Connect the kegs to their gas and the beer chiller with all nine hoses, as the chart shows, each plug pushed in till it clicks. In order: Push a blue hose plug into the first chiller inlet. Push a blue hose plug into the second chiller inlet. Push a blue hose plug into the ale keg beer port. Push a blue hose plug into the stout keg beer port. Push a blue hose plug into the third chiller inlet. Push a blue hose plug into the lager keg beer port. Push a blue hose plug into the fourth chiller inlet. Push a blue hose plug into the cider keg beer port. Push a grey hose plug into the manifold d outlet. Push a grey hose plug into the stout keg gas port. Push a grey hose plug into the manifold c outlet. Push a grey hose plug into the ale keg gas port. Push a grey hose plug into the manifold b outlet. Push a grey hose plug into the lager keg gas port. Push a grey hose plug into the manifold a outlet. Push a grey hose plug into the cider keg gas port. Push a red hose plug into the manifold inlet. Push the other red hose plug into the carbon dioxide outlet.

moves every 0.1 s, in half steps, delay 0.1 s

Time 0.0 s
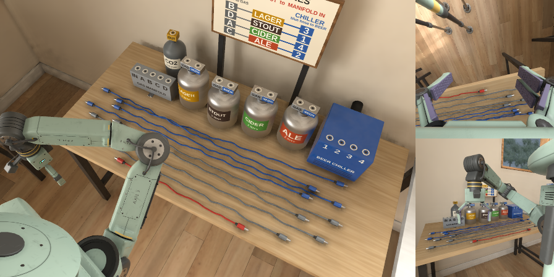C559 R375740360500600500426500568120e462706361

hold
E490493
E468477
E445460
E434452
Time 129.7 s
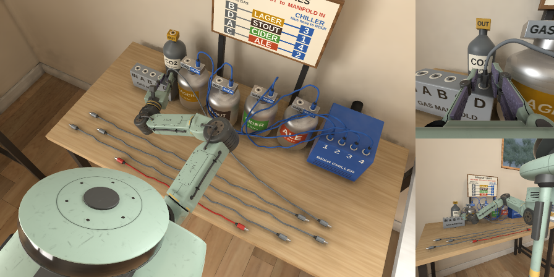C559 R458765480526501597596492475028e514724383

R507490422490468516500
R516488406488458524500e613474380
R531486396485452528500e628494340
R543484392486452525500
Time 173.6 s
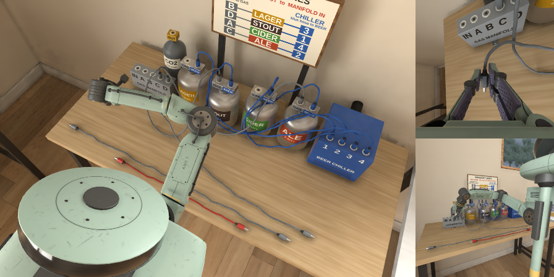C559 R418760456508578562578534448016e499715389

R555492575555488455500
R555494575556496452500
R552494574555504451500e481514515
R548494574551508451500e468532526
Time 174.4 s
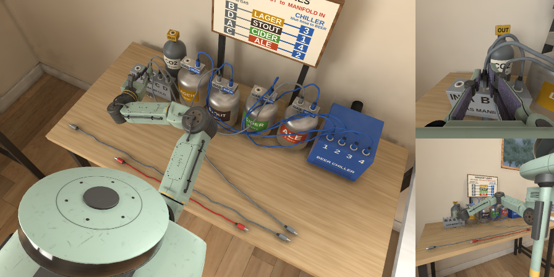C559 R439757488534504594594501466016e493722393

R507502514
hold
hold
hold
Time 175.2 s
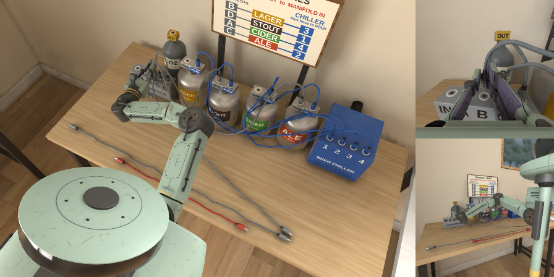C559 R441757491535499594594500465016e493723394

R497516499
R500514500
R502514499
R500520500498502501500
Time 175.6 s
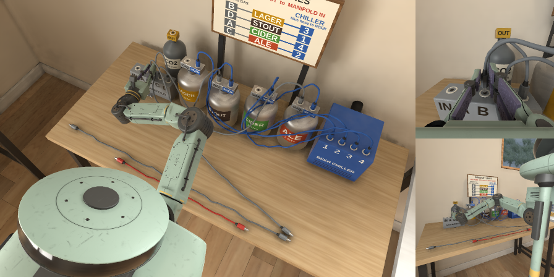C559 R440760491535498594594500465016e492724394

R500528500496502500500
R499536503494500501500
R499538503492498502500
R498536501
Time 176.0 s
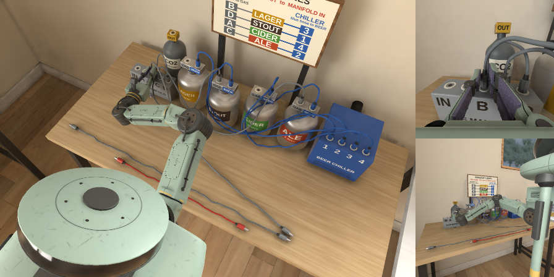C559 R441763490536498593593499464016e492727395

R498538501
R500534500492500502500
hold
R500532500493500504500
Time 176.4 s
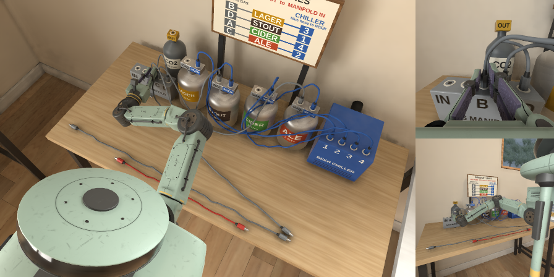C559 R441764490535498594594499465016e492728395

R498524501495500503500
R498516501496500500500e496494500
R498508501497500499500
R500502500
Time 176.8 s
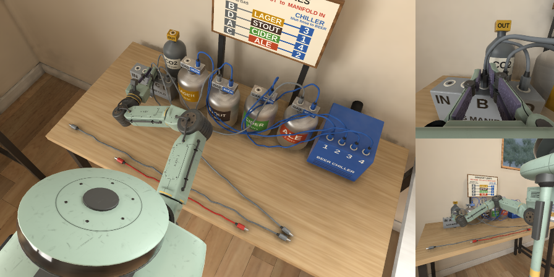C559 R441764490535498593593499465016e491728395

hold
R500500500
hold
hold
R500500500501500502512
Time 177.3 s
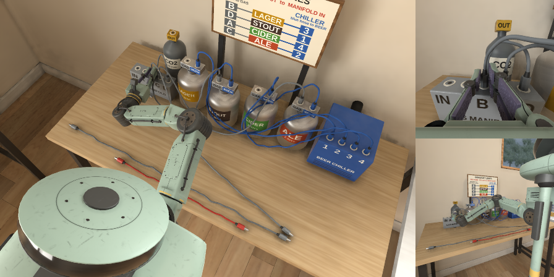C559 R441764490535498593593499465016e491727395

hold
hold
R500502500
hold
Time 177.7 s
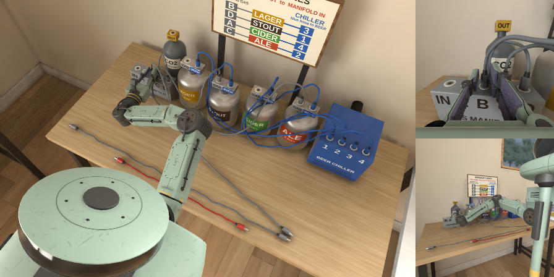C559 R441764490535498593594500465027e491727395

hold
R498500483499492503500
R495496451497480506500
R499492424494466514500
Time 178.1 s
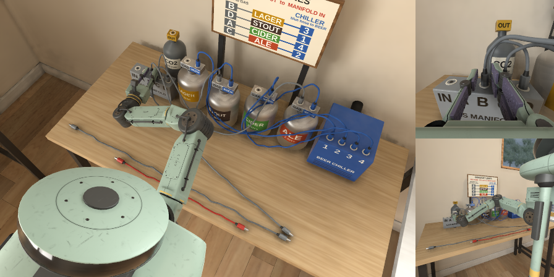C559 R440764486530500596595501470028e496725393

R509488405492454523500
R522488400492446527500e636450397
R534486396491444530500e644458370
R547486396488448529500
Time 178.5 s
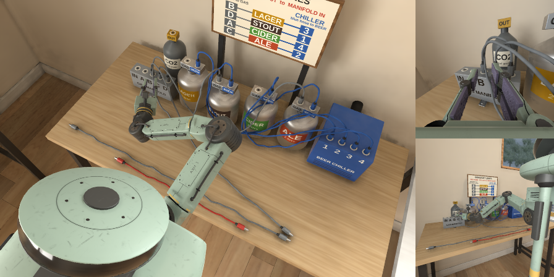C559 R443762469499507600599515500028e515718381

R560486394484450526500
R567486395484454522500
R574488396484458517500
R583490395486464512500
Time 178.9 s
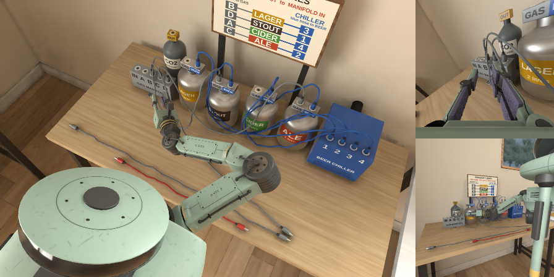C559 R455759447465515593590534528028e541714347

R587490395486468507500
R590490396486470503500
R591492398488472499500
R594492399489474497500
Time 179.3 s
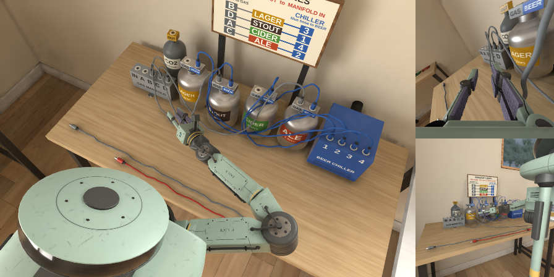C559 R476757423444523580579542544028e551725296

R595494401492476493500
R595494401492476489500
R595496401493478488500
R596498402494480485500e461510421
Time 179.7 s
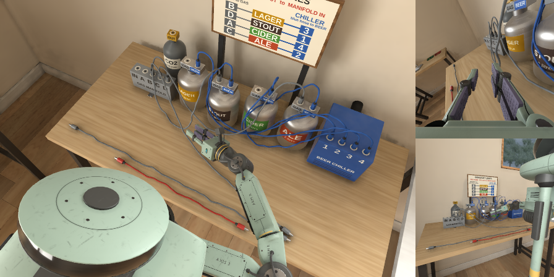C559 R492756405435530570575540553028e546733275

R597500401493480483500
R599500401492480480500
R597502404493482479500
R600504402492482477500e474482468
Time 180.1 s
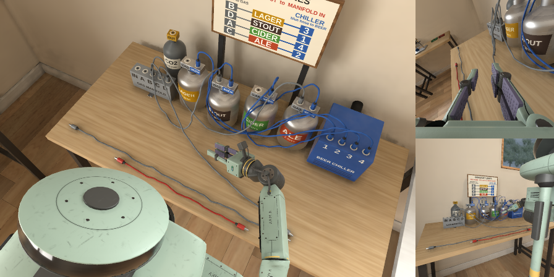C559 R512756385431541560572533561028e538734261

R600506402491482473500e478476475
R598508403490484472500e483472484
R601510404488484468500e485470488
R602514406487486466500e485464492
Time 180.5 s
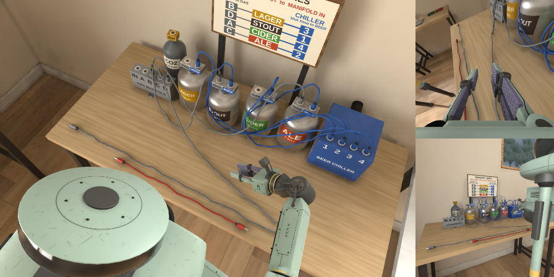C559 R532758365434557549571524567028e533731254

R604516405483486464500e486462496
R599518409482488462500e487464498
R602522410479488457500e488462499
R600528411476488454500e487460500
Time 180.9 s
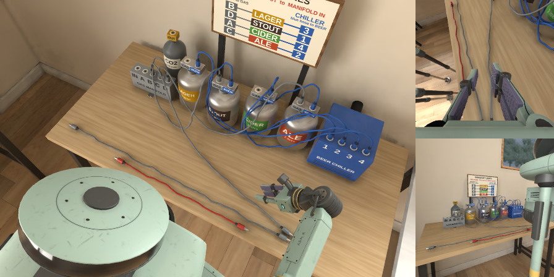C559 R553761346448577537569513571028e530724253

R597534418472490451500
R584540429469490449500
R572544440466490448500
R552544457469490453500
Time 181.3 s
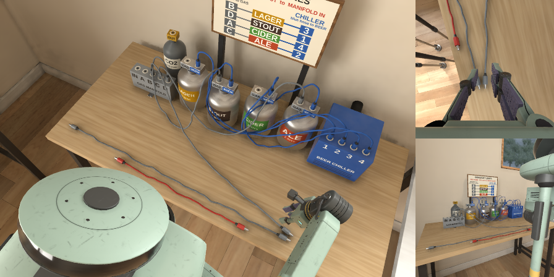C559 R571769330475595517567504574028e527717252

R533542473474490459500
R517530489482492471500e493494495
R507514496e498504496
Re502504499
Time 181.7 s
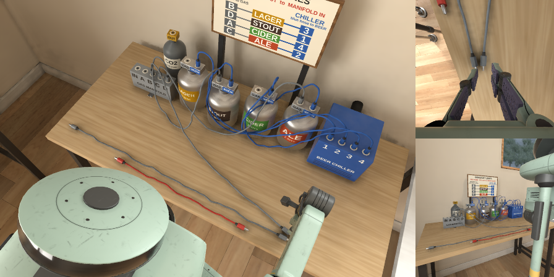C559 R577776325499600501562500578028e525713252

hold
hold
R482510514499504498500
R466520529499506498500
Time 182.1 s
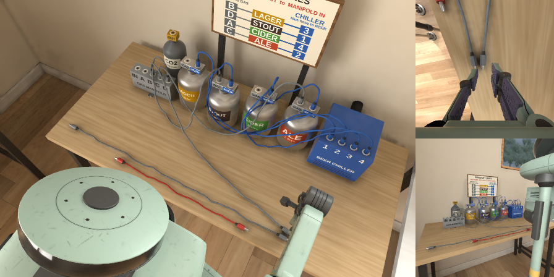C559 R576777326500600501563500577028e525713252

R462536531499506498500
R474546523499506498500
R482550514
R492542506500502500500
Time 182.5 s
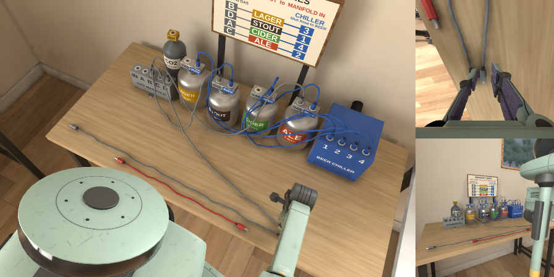C559 R570784331501600500566500575028e526714252

R496534502
R500524500
R504514498
R505506497
